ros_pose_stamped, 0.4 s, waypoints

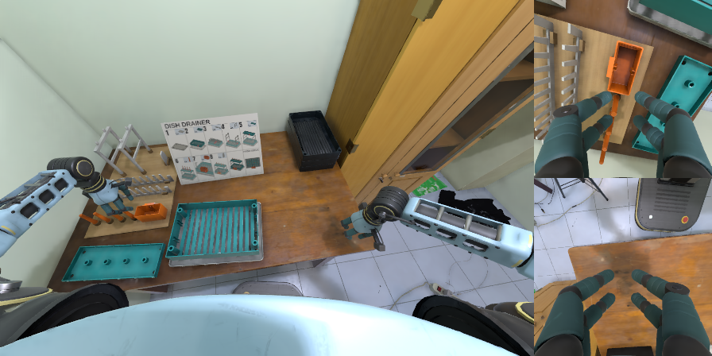R 330 -304 130, 1 0 -100, -9 100 0, 22, tips 19 -19 131, 19 19 131, -19 19 131, -19 -19 131. L 402 544 149, 0 1 -100, -92 -40 0, 29, tips 19 23 131, 19 -22 131, -19 -22 131, -19 22 131. Base. Camera 117 -6 756, 57 2 -82, 3 -100 -1
right_pose: {position: {x: 0.3305, y: -0.3037, z: 0.1300}, orientation: {x: -0.044, y: 0.999, z: 0.002, w: 0.003}}
right_gripper: {position: 0.0218}
right_thumb: {thumb_x: 0.0186, thumb_y: -0.0190, thumb_z: 0.1311}
right_index: {index_x: 0.0186, index_y: 0.0189, index_z: 0.1309}
right_middle: {middle_x: -0.0186, middle_y: 0.0192, middle_z: 0.1309}
right_ring: {ring_x: -0.0186, ring_y: -0.0189, ring_z: 0.1308}
left_pose: {position: {x: 0.4022, y: 0.5440, z: 0.1490}, orientation: {x: -0.837, y: 0.547, z: 0.001, w: 0.003}}
left_gripper: {position: 0.0290}
left_thumb: {thumb_x: 0.0186, thumb_y: 0.0228, thumb_z: 0.1313}
left_index: {index_x: 0.0186, index_y: -0.0224, index_z: 0.1310}
left_middle: {middle_x: -0.0186, middle_y: -0.0225, middle_z: 0.1308}
left_ring: {ring_x: -0.0186, ring_y: 0.0225, ring_z: 0.1309}
base: {forward: 0.0000, left: 0.0000, turn_left: 0.000}

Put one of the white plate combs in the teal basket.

right_pose: {position: {x: 0.3348, y: -0.2971, z: 0.1307}, orientation: {x: -0.044, y: 0.999, z: -0.001, w: 0.001}}
right_gripper: {position: 0.0219}
right_thumb: {thumb_x: 0.0186, thumb_y: -0.0190, thumb_z: 0.1303}
right_index: {index_x: 0.0186, index_y: 0.0196, index_z: 0.1309}
right_middle: {middle_x: -0.0186, middle_y: 0.0194, middle_z: 0.1309}
right_ring: {ring_x: -0.0186, ring_y: -0.0197, ring_z: 0.1308}
left_pose: {position: {x: 0.4066, y: 0.5507, z: 0.1426}, orientation: {x: -0.837, y: 0.547, z: 0.001, w: -0.001}}
left_thumb: {thumb_x: 0.0186, thumb_y: 0.0227, thumb_z: 0.1314}
left_index: {index_x: 0.0186, index_y: -0.0230, index_z: 0.1309}
left_middle: {middle_x: -0.0186, middle_y: -0.0226, middle_z: 0.1308}
left_ring: {ring_x: -0.0186, ring_y: 0.0229, ring_z: 0.1308}
base: {forward: 0.0576, left: 0.0769, turn_left: -0.020}
